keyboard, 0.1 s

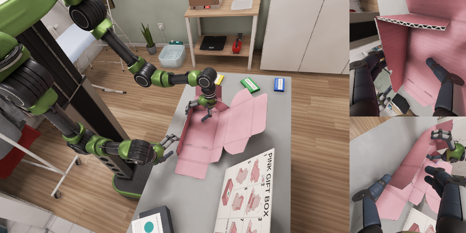R -170 819 471, 54 56 63, 42 -82 38, 71, tips 0 -45 145, 12 43 147, -12 44 147. L -54 842 655, -60 80 -7, 78 57 -25, 79, tips 0 48 146, 12 -48 147, -12 -47 147. Base. Camera 1769, -15 78 61, 98 19 0

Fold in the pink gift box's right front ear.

R> d14 w2 q3 l2 L> z12
